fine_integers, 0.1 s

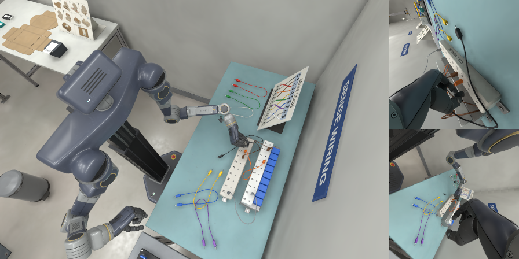R 281 -303 347, 56 10 -82, -18 98 0, 14, tips 15 26 124, 15 68 125, 6 43 74, -10 40 66, -22 39 59. L 522 268 82, 89 6 -46, -1 99 12, 3, tips 17 -33 124, 16 -56 126, 6 -45 63, -10 -43 56, -22 -42 51. Base. Camera 574 -203 1222, -29 35 -89, 89 44 -12
28085,-30319,34744,-2257,25237,703,1437,1514,2626,12435,1549,6795,12528,610,4331,7421,-964,4046,6598,-2156,3922,5947,52235,26757,8175,704,20456,1300,269,1742,-3272,12386,1600,-5572,12570,626,-4509,6257,-981,-4324,5569,-2176,-4178,5067,0,0,0

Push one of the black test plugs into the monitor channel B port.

28121,-30289,34743,-2258,25236,703,1412,1527,2591,12418,1542,6763,12510,607,4322,7423,-967,4038,6566,-2114,3933,5908,52276,26772,7713,693,20478,1282,0,1747,-4260,12091,1783,-4519,12187,620,-4477,6300,-993,-4348,5554,-2123,-4134,5111,-6,4,-1
